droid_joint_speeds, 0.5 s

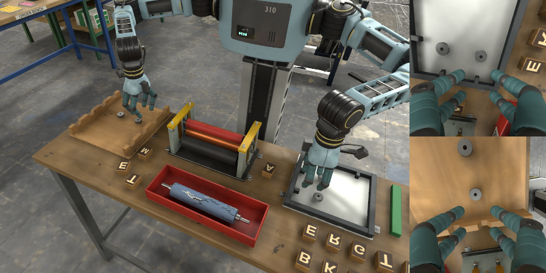R joints 79 65 -84 109 -96 87 54, 451 -281 904, 0 1 -100, -99 17 0, 36, tips 18 -26 131, 19 26 132, -19 26 131, -19 -26 131. L joints 73 60 -75 96 -98 91 46, 492 309 906, -1 0 -100, 98 20 -1, 35, tips 19 26 131, 19 -26 131, -19 -26 131, -19 26 131. Torso joints 678. Base. Camera 1025 273 1469, -65 -35 -67, -46 89 -1

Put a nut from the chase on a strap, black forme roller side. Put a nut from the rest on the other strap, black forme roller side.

[-0.02, 0.02, -0.11, -0.02, -0.04, -0.13, -0.24, 0.68, 0.000, 0.000, 0.000, 0.000, 0.000, 0.000, 0.000, 0.000, 0.000, 0.000, 0.000, 0.000, -0.02, 0.03, -0.11, -0.03, -0.01, -0.16, -0.26, 0.68, 0.000, 0.000, 0.000, 0.000, 0.000, 0.000, 0.000, 0.000, 0.000, 0.000, 0.000, 0.000, 0.001, 0.000, 0.000, 0.000]
